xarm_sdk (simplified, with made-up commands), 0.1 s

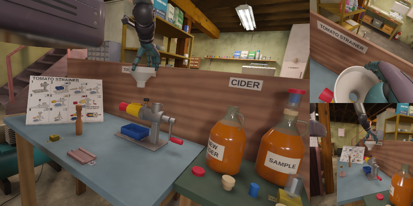R 567 146 1096, -1 26 -96, 100 7 0, 96, tips 14 -17 121, 22 112 121, 4 110 125, -12 105 121, -28 103 103. Camera -38 -335 1110, 82 53 -21, 56 -82 9
arm.set_servo_cartesian([566.7, 146.0, 1096.1, 179.7, -15.3, 94.1])
arm.set_gripper_position(850)
arm.move_thumb(13.8, -16.8, 120.6)
arm.move_index(22.0, 112.4, 120.8)
arm.move_middle(4.4, 109.8, 124.5)
arm.move_ring(-12.3, 104.6, 121.5)
arm.move_little(-28.2, 103.0, 102.9)

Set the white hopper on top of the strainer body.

arm.set_servo_cartesian([565.9, 72.9, 1082.5, 179.8, -15.2, 94.0])
arm.move_thumb(12.6, -6.9, 122.6)
arm.move_index(20.5, 99.2, 125.3)
arm.move_middle(5.8, 98.3, 126.2)
arm.move_ring(-12.4, 101.3, 122.2)
arm.move_little(-28.1, 102.8, 102.8)
